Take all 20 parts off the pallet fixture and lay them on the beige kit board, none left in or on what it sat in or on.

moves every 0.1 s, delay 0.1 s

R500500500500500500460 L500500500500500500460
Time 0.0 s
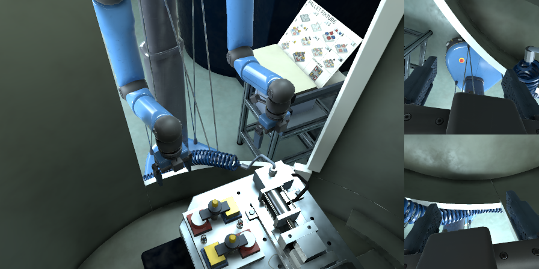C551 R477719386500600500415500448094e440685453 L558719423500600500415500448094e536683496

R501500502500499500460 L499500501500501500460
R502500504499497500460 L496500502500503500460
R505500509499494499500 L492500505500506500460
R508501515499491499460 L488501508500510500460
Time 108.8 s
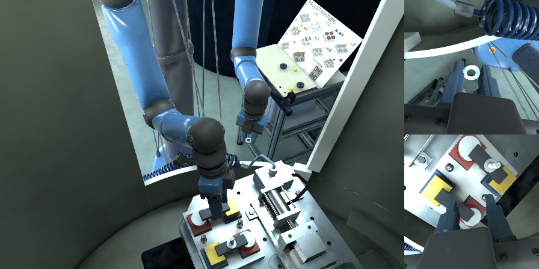C551 R512683337514596476472481406039e469670409 L541721424500600499413500550023e539685501

R512507472513507506500
R508512482511504506500
R504522491508502505500
R501529497506501503500
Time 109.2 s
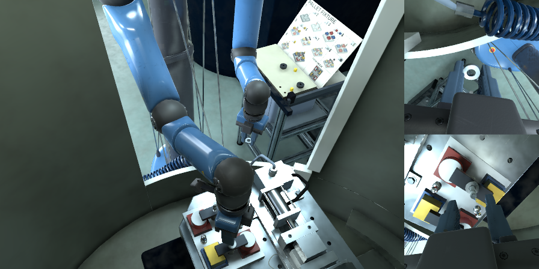C551 R517686324503600495463496407039e478655392 L541721423500600499413500550023e539685501

R500528500
R500522501
R500514501
R500507500
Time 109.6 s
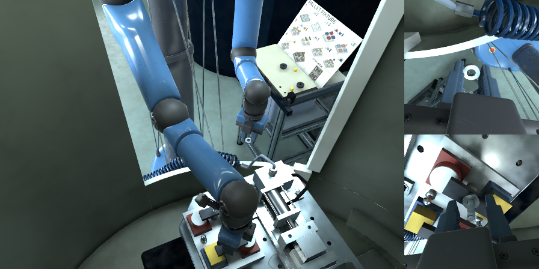C551 R518699323500600500462500408039e479653391 L541721423500600499413500550023e539685501

hold
R500501501
hold
hold
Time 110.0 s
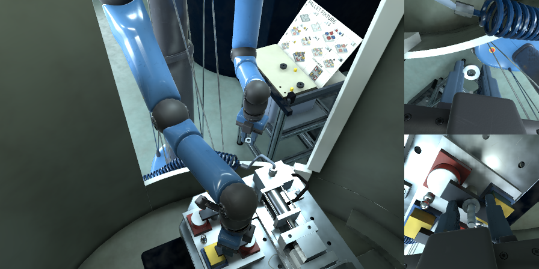C551 R518700323500600500462500407039e478653391 L541721423500600499413500550023e539685501

R500500500500500500473
hold
hold
hold
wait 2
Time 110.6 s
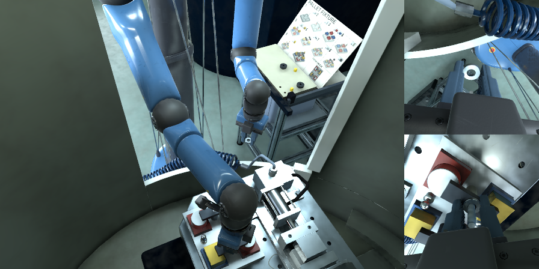C551 R518700323500600500462500407024e478653391 L541721423500600499413500550023e539685501

R500499500
R500494500
R500486500
R500477500
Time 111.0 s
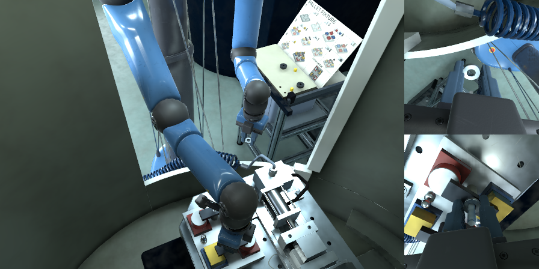C551 R518698323500600500462500407024e479653391 L541721423500600499413500550023e539685501

R500470500499500500500
R500469501496500498500
R499474503493499496500
R496484510491497495500
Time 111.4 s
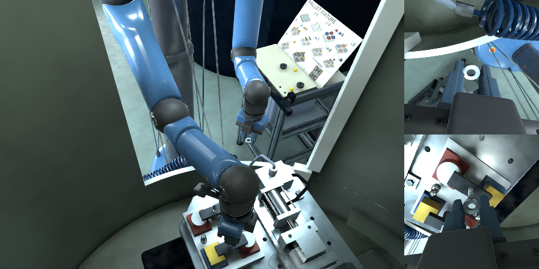C551 R518686323503600495462496408024e479653391 L541721423500600499413500550023e539685501

R492493519489495495500
R487500531488492495500
R483504540488490495500
R481506544490489497500
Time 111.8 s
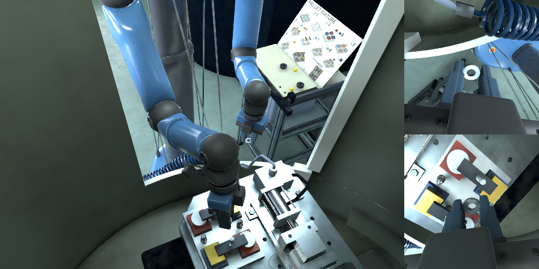C551 R514683333512597479470483406024e473665402 L541721423499600499413500550023e539685501

R481507545492489498500
R481510546494489500500
R480514546497489502500
R481519544500489504500
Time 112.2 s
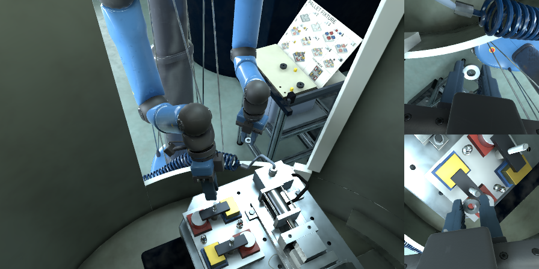C551 R505686354518593470486472405024e462679423 L541721424500600499413500550023e539685501

R481523543502489505500
R481528541504489506500
R482531540506489507500
R483533540507489508500
